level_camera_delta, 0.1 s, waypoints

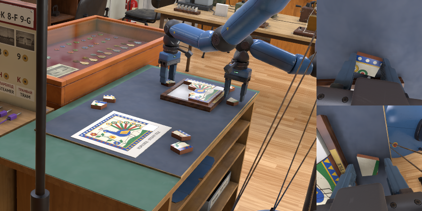R 376 645 1792, 0 100 0, 87 0 -49, 58. L 107 655 1954, 0 100 0, 62 0 78, 49. Base. Camera 687, 4 37 93, 99 -10 0

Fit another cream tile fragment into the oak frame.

R500501500 L500470500500499500491 B500500500
